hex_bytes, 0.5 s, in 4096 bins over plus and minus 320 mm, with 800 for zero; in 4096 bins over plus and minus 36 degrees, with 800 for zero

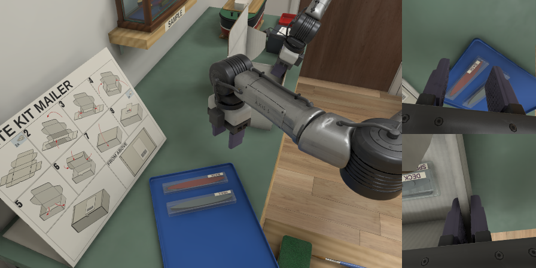R 266 593 998, -32 94 12, 33 0 94, 9. L 66 542 608, 0 100 0, 62 0 -79, 49. Base. Camera 1451, 0 66 75, 100 0 0

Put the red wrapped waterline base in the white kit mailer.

800800800800800800EDF5A984A86C80E811C51798800800800
